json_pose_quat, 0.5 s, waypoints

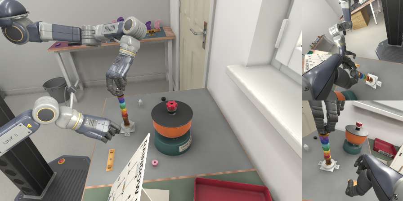R 504 -79 94, 1 37 -93, 100 -1 1, 29, tips 16 17 107, 16 78 108, 6 44 74, -10 40 66, -22 39 60. L 540 44 210, 0 0 -100, 54 84 -1, 20, tips 15 -30 124, 24 -64 125, 6 -65 125, -10 -43 56, -22 -42 51. Base. Camera 769 -540 585, -15 80 -58, 99 12 -8
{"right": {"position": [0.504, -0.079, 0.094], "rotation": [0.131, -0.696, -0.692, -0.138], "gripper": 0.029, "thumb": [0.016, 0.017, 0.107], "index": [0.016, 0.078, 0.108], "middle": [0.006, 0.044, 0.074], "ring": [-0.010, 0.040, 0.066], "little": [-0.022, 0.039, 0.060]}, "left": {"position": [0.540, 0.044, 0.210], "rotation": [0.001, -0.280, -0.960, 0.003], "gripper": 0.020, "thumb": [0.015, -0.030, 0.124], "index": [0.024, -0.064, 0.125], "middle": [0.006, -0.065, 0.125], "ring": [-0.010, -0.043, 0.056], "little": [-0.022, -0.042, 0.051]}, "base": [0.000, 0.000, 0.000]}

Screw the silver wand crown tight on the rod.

{"right": {"position": [0.504, -0.078, 0.094], "thumb": [0.015, 0.017, 0.107], "index": [0.017, 0.078, 0.108], "little": [-0.021, 0.039, 0.060]}, "left": {"position": [0.539, 0.044, 0.211], "rotation": [0.000, 0.110, -0.994, 0.000], "gripper": 0.028, "thumb": [0.015, -0.025, 0.124], "index": [0.024, -0.068, 0.125], "middle": [0.006, -0.069, 0.126], "ring": [-0.010, -0.042, 0.057], "little": [-0.021, -0.041, 0.052]}}
